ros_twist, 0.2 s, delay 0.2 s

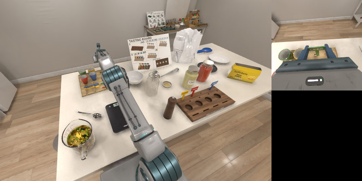R 939 35 139, 80 1 -60, 2 -100 0, 55. Base. Head -24 44. Camera -1 117 642, 66 -29 -69, -41 -91 0

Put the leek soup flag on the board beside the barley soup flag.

twist: {linear: {x: -0.168, y: -0.183, z: 0.060}, angular: {x: 0.00, y: 0.00, z: 0.00}}
gripper: {position: 0.045}
cmd_vel: {linear: {x: 0.000, y: 0.000}, angular: {z: 0.00}}
head: {pan: 0.00, tilt: 0.00}
